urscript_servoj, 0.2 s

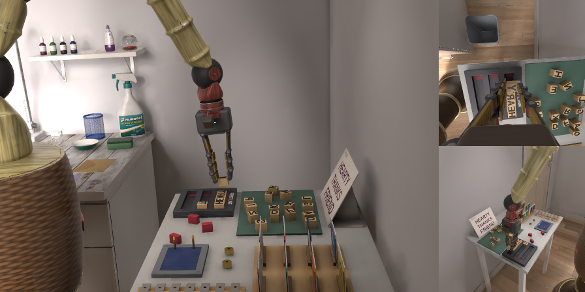R joints -9 24 33 94 -6 24 -52, 587 73 77, 8 -4 -100, 91 -40 9, 26. Torso joints 238. Base. Camera 178 -1300 550, 27 92 -27, 95 -30 -6
servoj([-0.1510, 0.4243, 0.5779, 1.6387, -0.1103, 0.4269, -0.9098])
rq_move(206)
set_torso([0.238])
set_base([0.000, 0.000, 0.0000])

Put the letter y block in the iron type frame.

servoj([-0.1537, 0.4285, 0.5829, 1.6424, -0.0913, 0.4178, -0.9328])
rq_move(209)
set_base([0.000, 0.000, 0.0003])
